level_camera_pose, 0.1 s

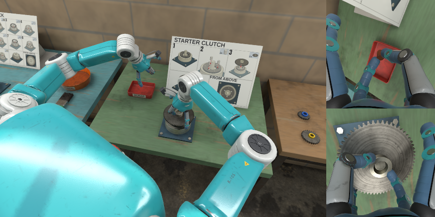R 65 652 595, -13 96 26, 91 1 42, 28, tips 0 -19 122, 76 0 122, 0 22 123, -75 0 122. L -61 587 789, 38 84 39, 74 -2 -67, 7, tips 0 10 123, 76 0 121, 0 -11 124, -76 0 121. Base. Camera 756, 0 73 69, 100 0 0
R516663399487596526591501542028t500500500i500500500m500500500r500500500 L485647447538584539574498433007t500500500i500500500m500500500r500500500 B500500500

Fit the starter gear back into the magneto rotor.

R516664399487596526591501542013t500528481m500460470 L485647447538584539574498433000t500492496m500513493
